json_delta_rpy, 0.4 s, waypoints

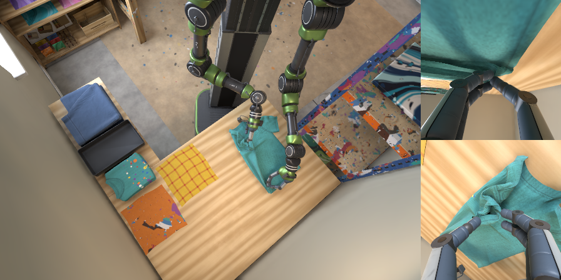R 393 45 86, 32 -3 -95, -94 13 -32, 34, tips 0 -26 145, 12 25 146, -12 25 146. L 653 159 39, 40 -58 -71, 83 56 0, 0, tips 0 7 145, 12 -4 147, -12 -3 146. Base. Camera 826 -263 1399, -30 7 -95, 1 100 7

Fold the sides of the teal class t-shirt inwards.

{"right": {"position": {"x": 19.5, "y": -17.6, "z": -8.1}, "rotation": {"roll": -1.6, "pitch": 6.8, "yaw": 17.2}, "thumb": {"thumb_x": 0.0, "thumb_y": -0.8, "thumb_z": 0.4}, "index": {"index_x": 0.0, "index_y": -0.1, "index_z": 0.1}, "middle": {"middle_x": 0.0, "middle_y": 0.6, "middle_z": 0.6}}, "left": {"thumb": {"thumb_x": 0.0, "thumb_y": -24.8, "thumb_z": -15.4}, "index": {"index_x": 0.0, "index_y": 20.6, "index_z": -11.9}, "middle": {"middle_x": 0.0, "middle_y": 19.6, "middle_z": -10.8}}, "base": {"forward": 0.0, "left": 0.1, "turn_left": 0.0}}
